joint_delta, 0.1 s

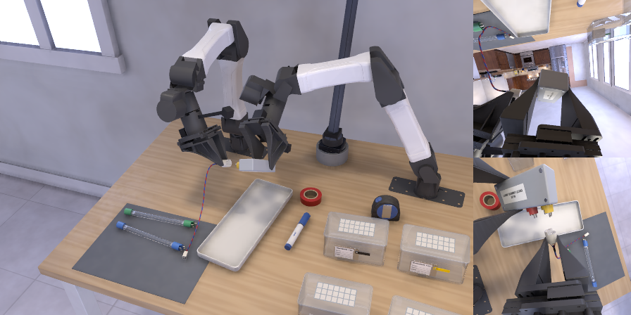R joints 3 -5 102 66 63 98, 372 -171 201, 25 46 -85, 97 -8 24, 18. L joints 73 27 75 51 155 40, 326 -75 178, 92 9 -38, 5 94 33, 44. Camera 1206 380 947, -69 -42 -60, -46 88 -8

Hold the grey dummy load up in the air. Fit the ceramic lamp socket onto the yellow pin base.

R500500500500500500490 L500500500500500500490
